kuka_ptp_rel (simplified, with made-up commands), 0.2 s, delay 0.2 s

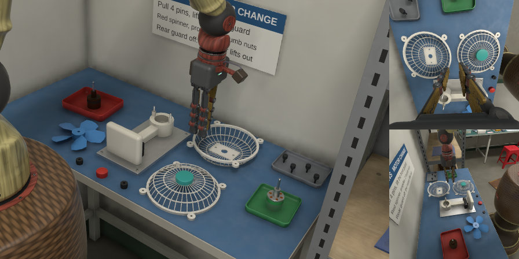R joints 5 14 35 94 0 38 -107, 560 -48 928, -2 1 -100, -98 -20 2, 27. Torso joints 248. Base. Camera -216 -705 1565, 63 56 -54, 70 -71 9

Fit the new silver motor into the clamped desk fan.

PTP_REL {A1 4.80, A2 1.96, A3 -0.87, A4 -2.42, A5 -0.07, A6 1.29, A7 -4.75}
